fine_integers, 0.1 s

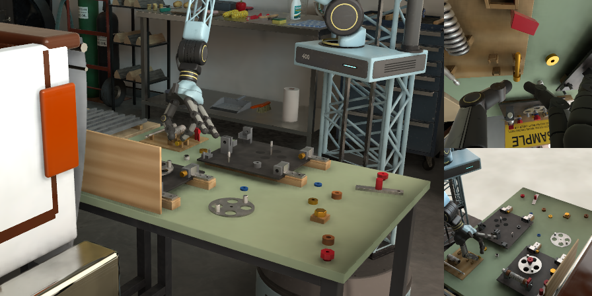R 686 -105 54, 40 28 -88, -34 93 14, 23, tips 0 -24 175, 30 124 158, 0 22 178, -30 122 160. Base. Camera 1804 1549 674, -59 -75 -32, -79 61 2
68596,-10469,5438,-4204,26402,2993,2270,0,-2419,17539,3034,12374,15793,0,2181,17788,-3034,12191,15950,0,0,0

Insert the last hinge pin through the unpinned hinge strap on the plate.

68561,-10491,4232,-4184,26414,2971,2348,0,-2461,17552,3034,12488,15715,0,2261,17799,-3034,12548,15598,0,0,0
